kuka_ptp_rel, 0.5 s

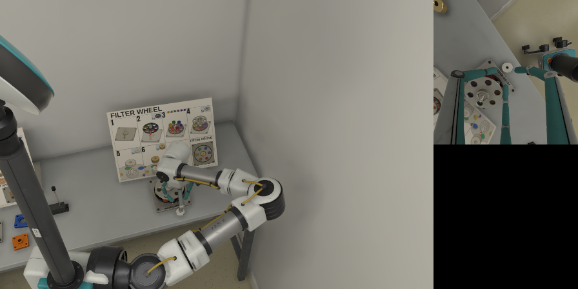R joints 112 55 -118 129 91 -74 -66, 474 -217 69, 0 0 -100, -72 69 0, 47, tips 0 -30 199, 26 15 199, -26 15 199. Torso joints 352. Base. Camera -454 -384 1531, 64 3 -76, 8 -100 4

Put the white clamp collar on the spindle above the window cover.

PTP_REL {A1 -2.34, A2 0.08, A3 -0.84, A4 -0.19, A5 -2.80, A6 1.54, A7 -1.86}
GRIP(47.2)
